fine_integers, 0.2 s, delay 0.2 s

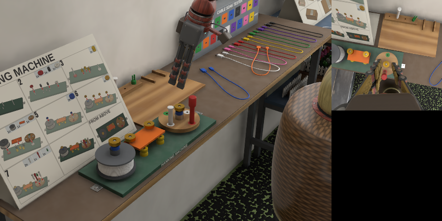R 463 116 165, 27 4 -96, 17 -99 0, 30. Base. Camera -178 1136 761, 48 -71 -51, -83 -56 0
46252,11635,16472,-30811,-2659,-4242,3018,0,0,0

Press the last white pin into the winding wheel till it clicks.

56430,10614,16337,-30702,-3203,-4251,3018,-4,1,1
